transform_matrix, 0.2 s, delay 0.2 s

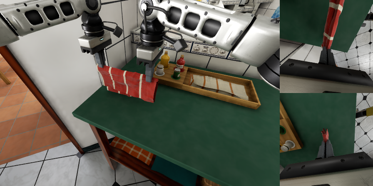R 471 79 909, 0 1 -100, -99 17 1, 2. L 504 281 909, 0 0 -100, -99 16 0, 2. Base. Head 15 42. Camera 121 21 1155, 72 19 -67, 26 -97 0
right matrix: -0.166 -0.986 -0.004 0.471 -0.986 0.166 0.005 0.079 -0.004 0.005 -1.000 0.909; gripper: 0.002
left matrix: -0.165 -0.986 0.002 0.504 -0.986 0.165 0.004 0.281 -0.004 -0.001 -1.000 0.909; gripper: 0.002
base: 0.000 0.000 0.000
head: 0.260 0.734

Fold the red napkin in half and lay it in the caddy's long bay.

right matrix: -0.165 -0.986 -0.005 0.471 -0.986 0.165 0.003 0.079 -0.002 0.006 -1.000 0.928; gripper: 0.003
left matrix: -0.165 -0.986 0.000 0.504 -0.986 0.165 0.005 0.281 -0.005 0.000 -1.000 0.928; gripper: 0.003
head: 0.257 0.734
